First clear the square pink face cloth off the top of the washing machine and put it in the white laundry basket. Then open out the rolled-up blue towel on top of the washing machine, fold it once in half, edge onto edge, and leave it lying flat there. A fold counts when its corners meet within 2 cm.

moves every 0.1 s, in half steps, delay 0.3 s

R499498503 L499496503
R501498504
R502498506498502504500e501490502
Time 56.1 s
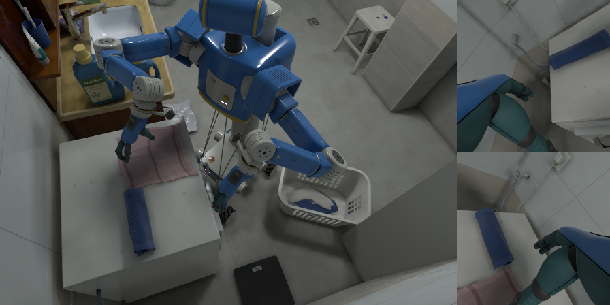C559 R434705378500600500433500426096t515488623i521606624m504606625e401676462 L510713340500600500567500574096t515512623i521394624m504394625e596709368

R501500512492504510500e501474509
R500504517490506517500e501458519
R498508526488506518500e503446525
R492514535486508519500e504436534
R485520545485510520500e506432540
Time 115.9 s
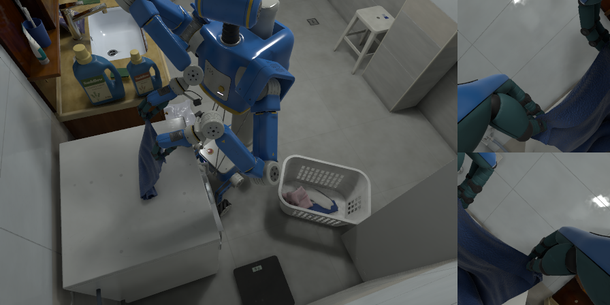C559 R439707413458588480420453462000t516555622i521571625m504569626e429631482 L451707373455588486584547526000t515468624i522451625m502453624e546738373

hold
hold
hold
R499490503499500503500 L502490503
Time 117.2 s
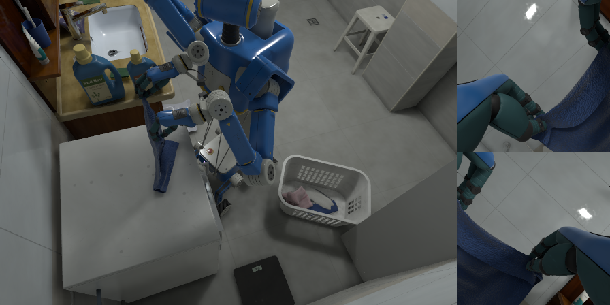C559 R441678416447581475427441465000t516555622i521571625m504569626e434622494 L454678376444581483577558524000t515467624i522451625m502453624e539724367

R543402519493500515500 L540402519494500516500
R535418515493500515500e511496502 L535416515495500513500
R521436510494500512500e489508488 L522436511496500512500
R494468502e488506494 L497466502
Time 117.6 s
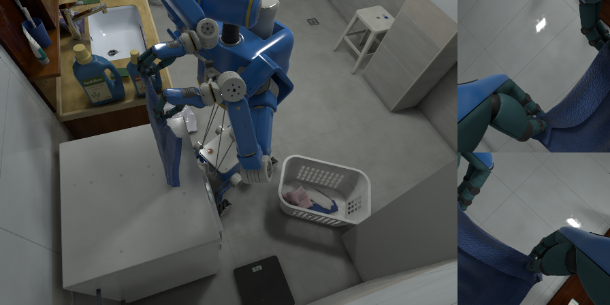C559 R447657418439574471433433468000t516555622i521571625m504569626e440616502 L460657378436574480570567522000t515467624i522451625m502453624e534711363

R472496495498500504500 L472496495498500504500
R449526489498500501500 L449526489500500500500
R434548485501500497500 L434550485501500497500
R426564481502500496500 L423564480501500497500
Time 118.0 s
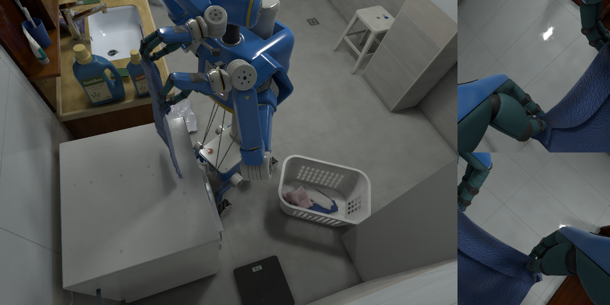C559 R450646419435569469438428470000t516555622i521571625m504569626e441616502 L462646379431569479566572521000t515467624i522451625m502453624e533703362

R422570479502500496500 L422570479501500494500
R425572479501500494500 L425572479501500494500
R429574481503500493500 L429572481501500494500
R430574483503500493500 L431574482501500494500
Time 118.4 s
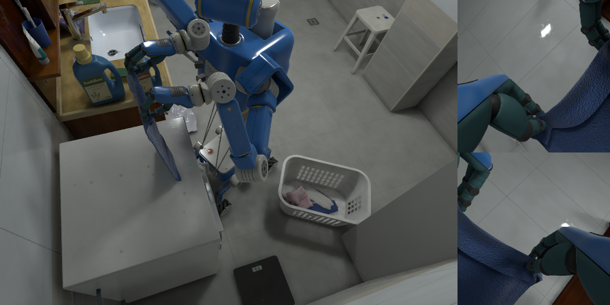C559 R436657415436570470437429470000t516555622i521571625m504569626e433620501 L448657375432570479567571521000t515467624i522451625m502453624e530711364

R430576483503500493500 L431576482501500494500
R430578483503500493500 L430578483501500494500
R431578482e463538485 L430578483503500493500
R431576482502500496500e467538484 L431576482
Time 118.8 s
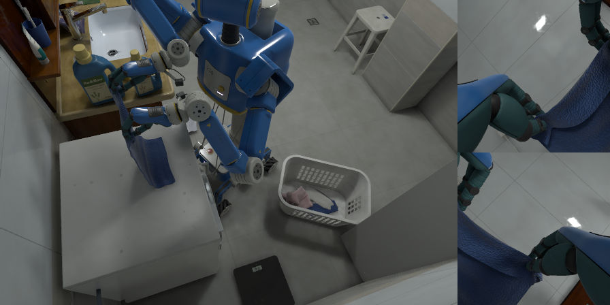C559 R421673410439574471433433468000t516555622i521571625m504569626e423627498 L433674370436574480570567522000t515467624i522451625m502453624e527720367

R434578482503500493500 L434578482502500496500
R437580483 L437580483501500494500
R438582484502500496500 L440580483
R438586484502500496500 L440584483501500497500
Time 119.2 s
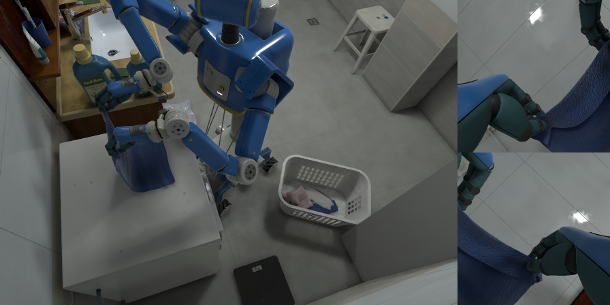C559 R408688406441576473431435467000t516555622i521571625m504569626e415635495 L420689366439577481573564523000t515467624i522451625m502453624e523728371

R441586485 L441586485501500497500
R444584485501498497500 L444586485501500497500
R445586484 L446586486501500497500
R446588486501500497500 L446588486501500497500
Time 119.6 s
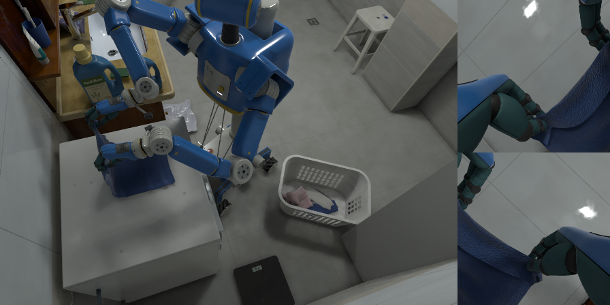C559 R393709402444579475428439466000t516555622i521571625m504569626e408646491 L405709362441579482575561524000t515467624i522451625m502453624e519735376

R446590486 L446588486
R446588486501500497500 L446588486501500497500
R446590486 L448588485
R448588485501500497500 L446588486
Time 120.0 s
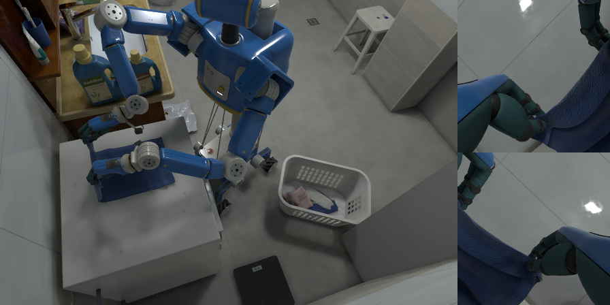C559 R381728398446580475427441465000t516555622i521571625m504569626e403657486 L393729358443581483577559524000t515467624i522451625m502453624e514739381

R449584486t503523488 L452584487501500497500t504469488m502507496
R468550493t502511494i499486497m501491497 L471552493t503478492i498512494m502501498
Rt500488501i500494499m500497499 L492514498t501496498i499493499m502487501
R504494502t499469503i500499500m500501500 Lt500509500i500482501m501480502
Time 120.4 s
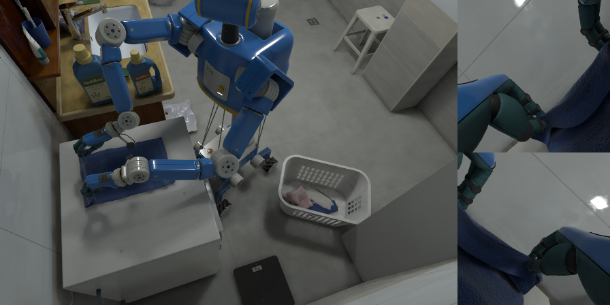C559 R369748394448582476426442465000t516555622i521571625m504569626e400671481 L382748355445581483578558524000t515467624i522451625m502453624e508741386

Rt500473501i500501500m500502500 Lt501512501i500480500m501483501
Rt499477500i500503501m500503500 L503496501t500512501i500483499m500487500
Rt500491500 Lt500505500i500493499m500494500
Lt500501500i500499500m500498500
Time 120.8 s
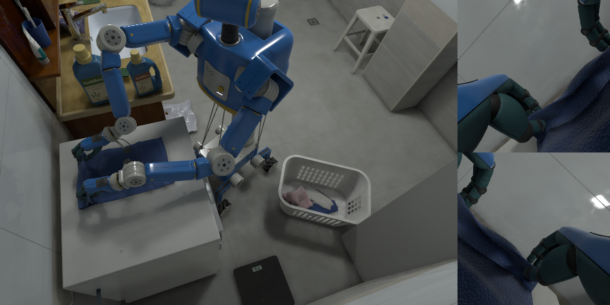C559 R367752394448582476426442465016t516537625i521568625m504568625e399676480 L379753354445582483578557524016t515470624i521439626m504438625e504740387

R504492502 L505492504
R520468508501500494500t500501500 L520468508502500496500
R535442512503500491500e506448515 L535442512502500492500
R546428514505500489500 L545426515502500489500
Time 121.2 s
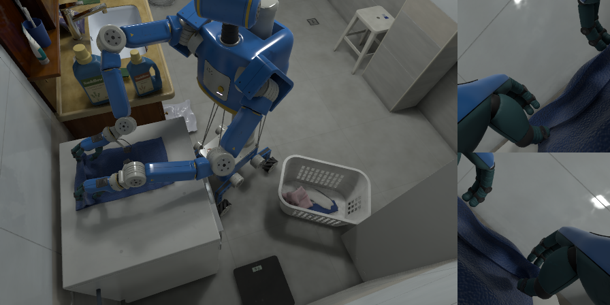C559 R367752394448582476426442465033t515522625i521570626m504570625e399676480 L379753354445582483578557524033t515477624i521429625m504429625e504740387

R545432515506500491500 L545430515503500491500
R528456509 L528456509503500493500
R509484503502500496500 L509484503
hold
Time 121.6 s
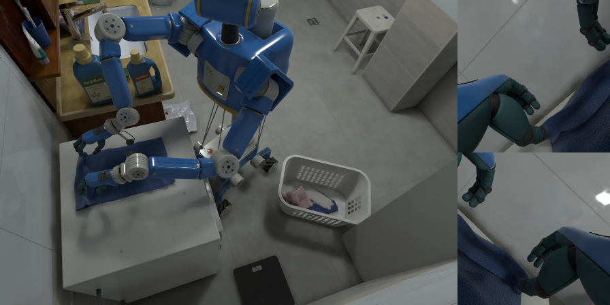C559 R373743396452585477423447464032t515523625i521570626m504570625e400667483 L385744356450585484581553525033t515477624i521429625m504430625e508739384

R498498501500500500500
hold
L502496503
hold
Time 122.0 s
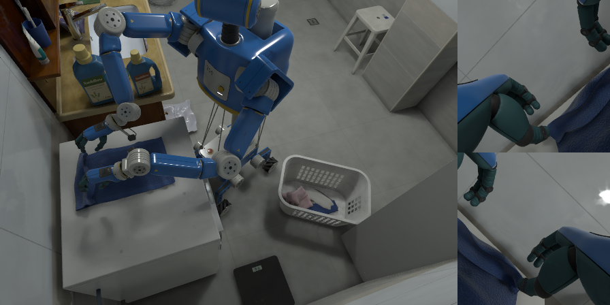C559 R376738396455587479422450463032t515523625i521570626m504570625e401663485 L389738357452587485583550526033t515477624i521429625m504430625e509737382

hold
R499498498 L500498500
hold
hold
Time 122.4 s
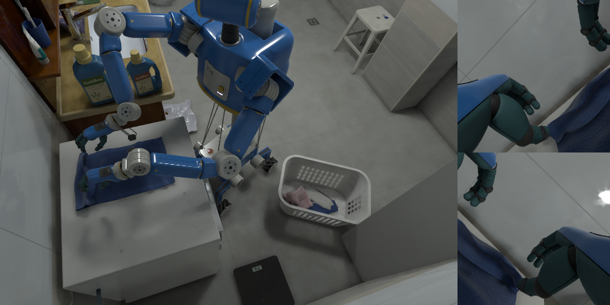C559 R376738397455587479422450463032t515523625i521570626m504570625e401663485 L389738357452587485583550526033t515477624i521429625m504430625e509737382

hold
R543500519501500494500 L544498514501500494500
R583502535505500489500 L586500526505500489500t500498500
R603500540506500488500 L608502532505500487500t500499500i500501500
R603498540506500488500 L608500532505500487500
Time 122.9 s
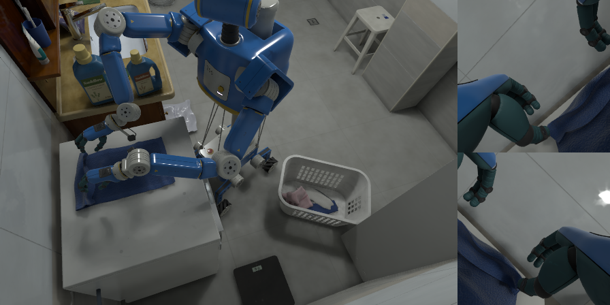C559 R376738396455587479422450463032t515523625i521570626m504570625e401663485 L389738356452587485583550526033t515477624i521429625m504430625e509737382

R602502541507500485500 L605502529504500485500
R601504540507500485500t500501500m500499500 L604504530504500485500t500499500
R598504539506500488500 L602502531504500485500t500500501
R601504540506500488500 L604502535504500485500t500501500
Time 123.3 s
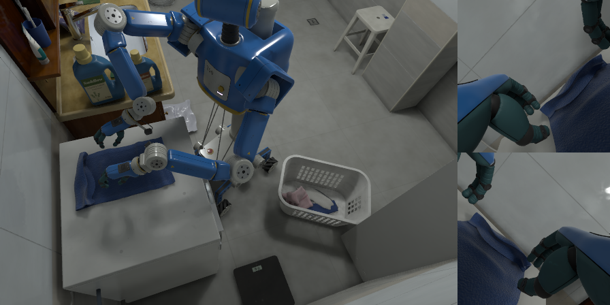C559 R395739404462591482418458461032t515523625i521570626m504570625e402660485 L408739362459591488586542527031t515476624i521430625m504430625e523742379

R601502540507502485500e522490472 L605502532504500485500t500501500
R600502543507502485500i500499500 L605502532504500485500t500500499m500501500
R599502541506500488500 L604502530504500485500t500499500
R592504538506500488500 L597504530505500487500
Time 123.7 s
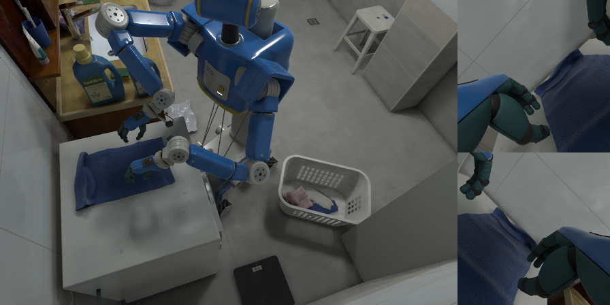C559 R416740412470594486415467459031t516524624i521570626m504570625e405658482 L430741369469594490590533528031t515476625i521430625m504430625e539744378

R559502525504500492500 L561502521503502491500
R520500511502500496500 L523498508
L501496504501500497500
hold
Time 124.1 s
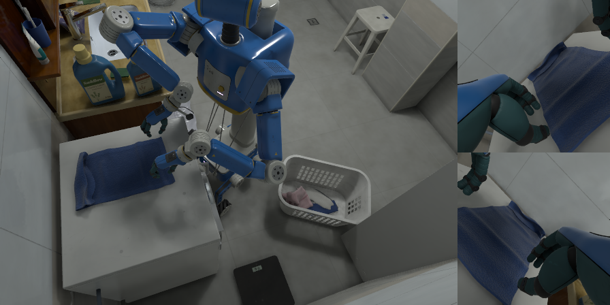C559 R438742421479597490412477458030t516524625i521569626m504570625e411657475 L452742375478597493593523529030t515476624i521430625m504431625e555744378

hold
hold
hold
L501496502
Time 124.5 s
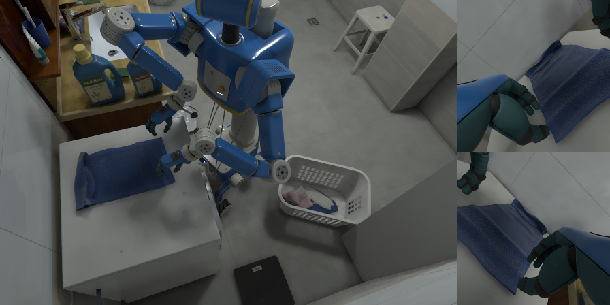C559 R440742422481598491412479458030t516524625i521569626m504569625e411657474 L454742376480598494593521529030t515476625i521430625m504431625e557743378

hold
L501496502
hold
hold
hold
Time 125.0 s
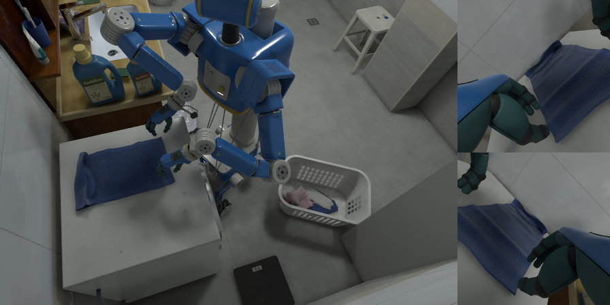C559 R440742422481598491412479458030t516524625i521569626m504569625e411657474 L455742376480598494593521529030t515476625i521430625m504431625e557743378

R505530504 L504530509500498500500
R508560504 L510560515500496500500
R505564504500502500500 L510564515502496499500
R501550502501502497500 L503550508
R496540501501500494500 L496540505502498496500
R490530500502500492500 L492530503502500492500
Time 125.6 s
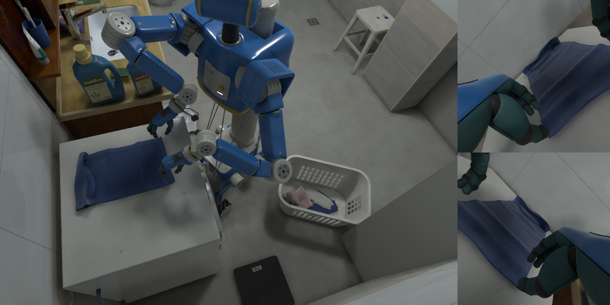C559 R441748422481598491412479458030t516524625i521569626m504569625e412661470 L456748377480598493593521531030t515476625i521430625m504431625e560746381

R486516500505500487500 L487514499503500486500
R483506497509500482500 L483506497506500481500
R479506495510500479500t499500500 L479508495507500478500
R479506495508500480500 L479506495507500478500
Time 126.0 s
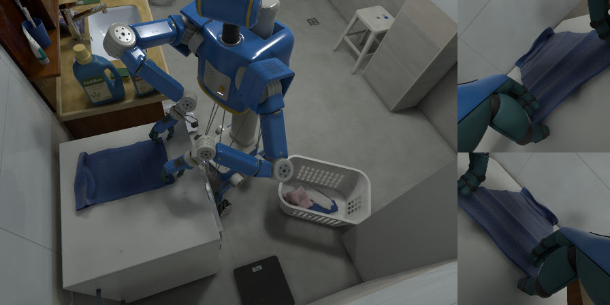C559 R440758421484598493411482459030t516524624i521569626m504569625e411668468 L456758378483598495593518532030t515476625i521430625m504431625e562749384

R486504497506500488500 L486506497505500487500
Lm500499501
Ri500503500m500502501
Rt500505500i500496500m500497501 Lt500494500i500502501m500503501
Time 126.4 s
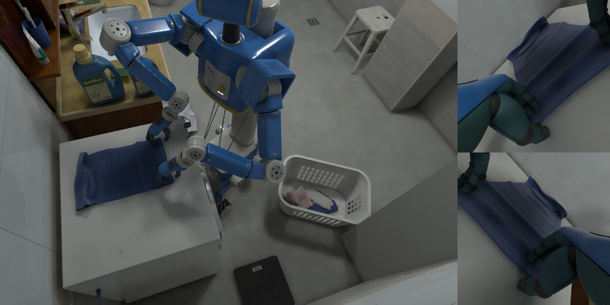C559 R438759421498600499409497458029t515523625i521568625m504568624e405668475 L453758377498600499595503532030t515477625i521431625m504432625e552746379

Ri500496500
Rt500505500m500496501 Lt500494500i500504501m500504501
Rt500505500i500496500m500496500 Lt500495500i500505500m500504501
Rt500505500i500496500m500496500 Lt500495500i500506500m500505500
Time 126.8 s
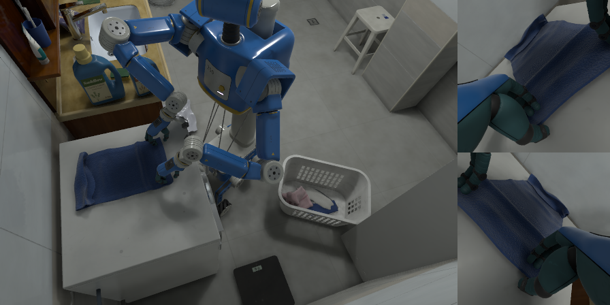C559 R437759421499600500409499458027t515525624i521567625m504567625e404668476 L452758377499600500595501532027t515475625i521433625m504433625e551745379

Rt500505500m500496501 Lt500495500i500507500m500505500
Rt500505500i500496500m500496501 Lt500495500i500506500m500505500
Rt500505499i500496500m500496500 Lt500494499i500502499m500504500
Rt500506499i500495500m500495500 Lt500494499m500505500
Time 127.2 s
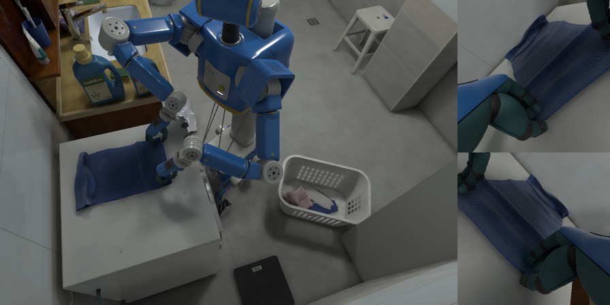C559 R437758420499600500409499458015t515531625i521562625m504562625e404668476 L452758377499600500595501532015t515468625i521438626m504438625e551745379

Rt500507500i500494500m500495500 Lt500495500
Rt500501500i500493500m500495500 Lm500504500
Rt500508498i500494498m500497499 Lt500495500m500504500
Rt501522492i499485494m500492496 Lt500493499i501499500m500499500
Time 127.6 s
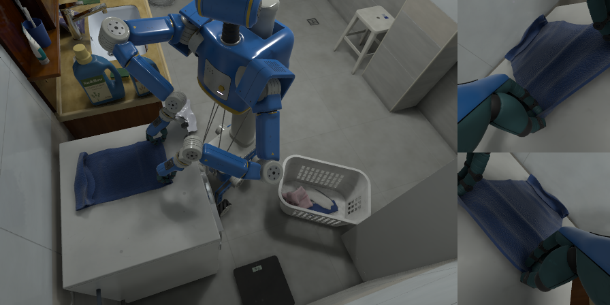C559 R437758420499600500409499458010t515534625i521560626m504558625e404668476 L452758377499600500595501532004t515462624i521441625m504444625e551745379

Rt503532486i499479490m501489495 Lt500494499m500501500
Rt503532485i499479490m501490495 Lt501486495i500506498m500505498
Rt504530486 Lt502476489i499514495m501509496
Ri503480491 Lt503469483i499519492m501512494
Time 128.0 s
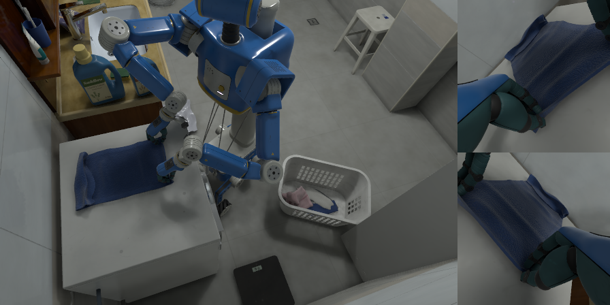C559 R437758420499600500409499458001t516538624i521554625m504554625e404668476 L452758377499600500595501532002t515460626i521441625m504446626e551745379

Li499517493
R502492503498500501500 L504492499500500500500t503471485
R509468506497500507500 L509470503497500507500
R515448507495500511500 L515448504496500512500
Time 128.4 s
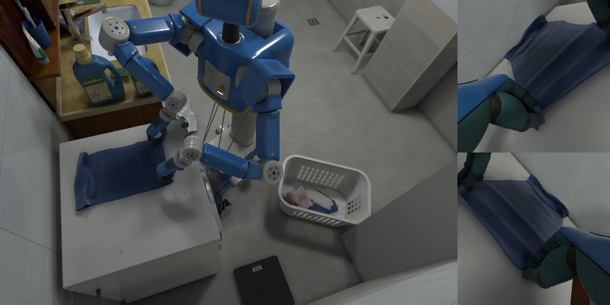C559 R437758420499600500409499458000t516539624i518554625m505551624e404668476 L452758377499600500595501532000t516457624i521443624m504445625e551745379

R517438507495500513500 L517438507495500513500e510496498
R513450508495500511500 L513448508495500511500
R506474505 L506474505
R499494503498500501500
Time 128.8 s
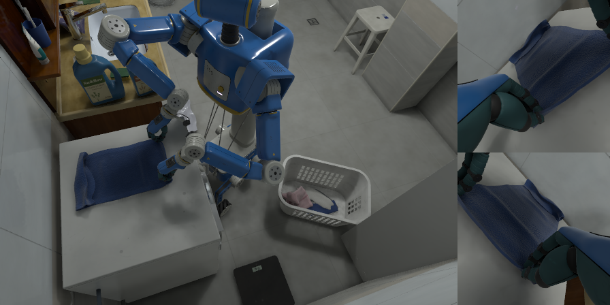C559 R438753421495600498409495458000t517540624i521554625m505551624e406664476 L453753377495600498595505532000t516455624i522444624m505447625e553744378

hold
R499498503
L501496504
hold
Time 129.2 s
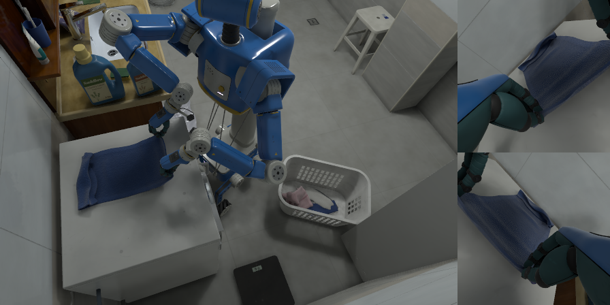C559 R440747421490599496410489458000t517540624i521554625m505551624e408660476 L455747377490599496594511532000t516455624i522444624m505447624e553744378

hold
L498498504
hold
hold
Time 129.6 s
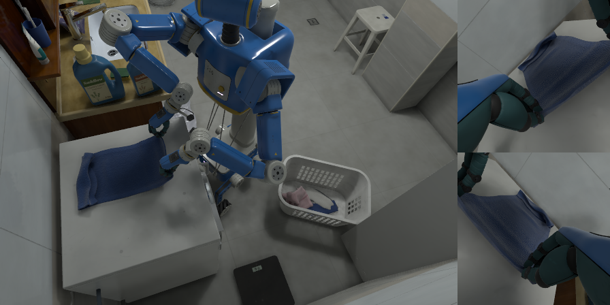C559 R440747421490599496410489458000t517540624i521554625m505551624e408660476 L455747377490599496594511532000t516455624i522444624m505447624e553744378

hold
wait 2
R482458495496500508500 L481456496497502509500
R463418489493498517500 L459416490495502518500
R455400487490498521500 L448398488493504522500
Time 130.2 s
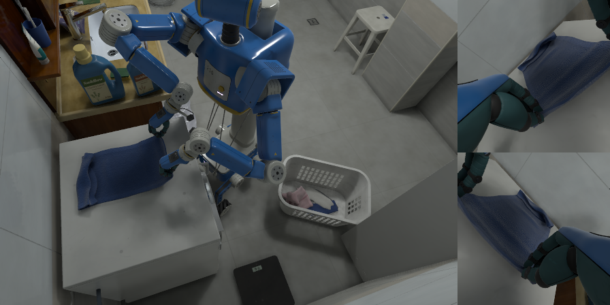C559 R440747421490599496410489458000t517540624i521554625m505551624e408660476 L455747378490599496594510532000t517454623i522444624m505447624e553744378

R450404488490500521500e508446543 L445402487493502522500
R446402486490500521500e507450546 L442402487492502523500
R444404485490500521500e503458547 L441406485492500523500
R442406487489500522500e502466545 L441406485492500523500
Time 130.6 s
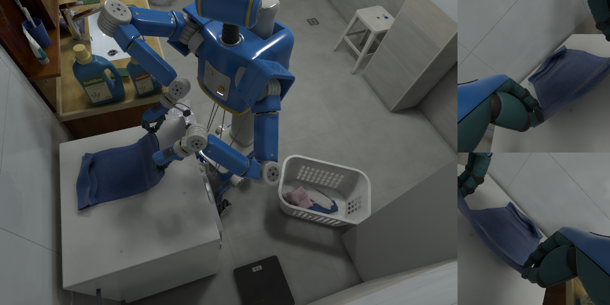C559 R434736419483598492411481458000t517540624i521554625m505551623e408653481 L449736376482598495593519531000t516454623i522444624m505447624e546740375

R439406486489500522500e502470545 L441406485492500523500
R440408488490500521500e502474542 L440406488493500525500
R439406486489500522500 L439406486493500525500
R439406486489500522500 L441406485493500525500
